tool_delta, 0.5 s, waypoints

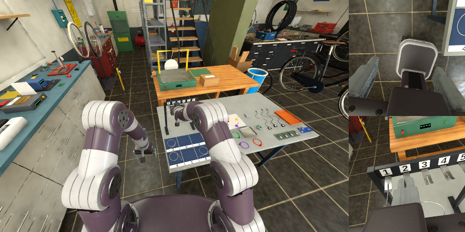R 6 523 655, -15 40 90, 98 -3 18, 2. L -172 683 351, 0 100 0, 100 0 2, 94. Base. Camera 854, 0 69 73, 100 0 0

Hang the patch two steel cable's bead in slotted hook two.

R505502514500500500498 L500500500 B500500500
